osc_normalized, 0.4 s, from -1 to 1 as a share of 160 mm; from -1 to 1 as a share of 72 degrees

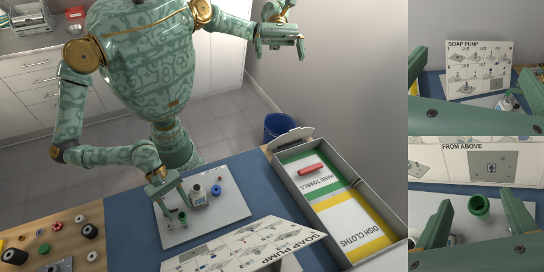R 534 -253 995, 76 -2 -65, -3 -100 -1, 57. L 486 196 1335, 70 -70 -15, -70 -71 4, 110. Base. Camera 796 -340 1670, -51 39 -77, 64 77 -3

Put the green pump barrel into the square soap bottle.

[0.041, -0.003, -0.079, -0.004, 0.000, 0.000, 0.25, 0.000, 0.000, 0.000, 0.000, 0.000, 0.000, -1.00, 0.000, 0.000, 0.000]
